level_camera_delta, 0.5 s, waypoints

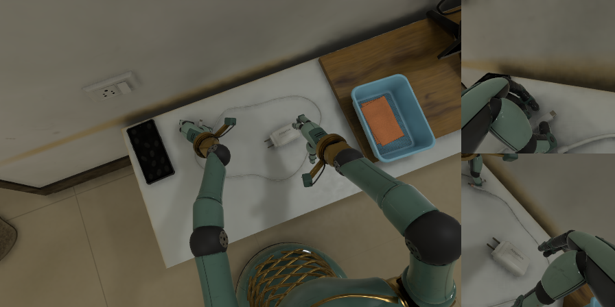R 174 818 209, 0 100 0, -36 0 93, 81, tips 13 -10 103, 18 89 104, 3 90 105. L -98 917 283, 15 88 45, 95 0 -31, 11, tips 15 -23 90, 15 -57 92, 5 -37 63. Camera 917, -1 98 22, 100 1 0

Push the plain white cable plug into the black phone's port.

R500500500500500500500 L503503499500500500501t500500500i499500499m500500500
